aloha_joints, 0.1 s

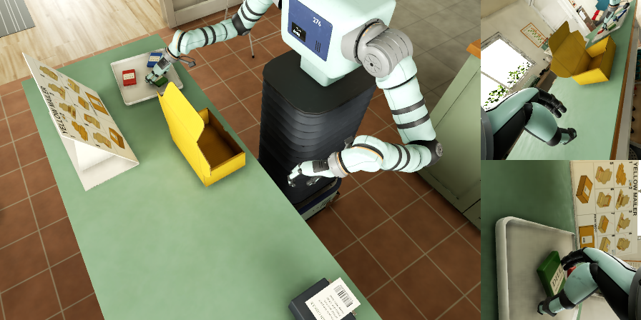R joints 2 34 3 107 31 -73 6, 454 -444 839, 13 -53 -84, 97 24 0, 69, tips 13 -1 104, 18 80 105, 3 80 105. L joints -6 44 23 130 99 -90 9, 365 332 982, 17 -12 -98, -80 56 -21, 31, tips 13 -17 104, 18 -61 106, 3 -61 105. Torso joints 285. Base. Camera 763 625 1775, -31 -47 -83, -82 57 -1
[-0.100, 0.774, 0.400, 2.278, 1.722, -1.575, 0.165, 0.38, 0.013, -0.017, 0.104, 0.018, -0.061, 0.106, 0.003, -0.061, 0.105, 0.041, 0.585, 0.055, 1.871, 0.534, -1.273, 0.105, 0.85, 0.013, -0.001, 0.104, 0.018, 0.080, 0.105, 0.003, 0.080, 0.105, 0.285, 0.000, 0.000, 0.000]

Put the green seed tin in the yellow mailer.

[-0.098, 0.774, 0.399, 2.277, 1.721, -1.575, 0.166, 0.38, 0.013, -0.017, 0.104, 0.018, -0.061, 0.105, 0.003, -0.061, 0.105, 0.040, 0.584, 0.050, 1.860, 0.527, -1.258, 0.100, 0.85, 0.013, -0.002, 0.104, 0.018, 0.080, 0.105, 0.003, 0.080, 0.105, 0.285, 0.000, 0.000, 0.000]
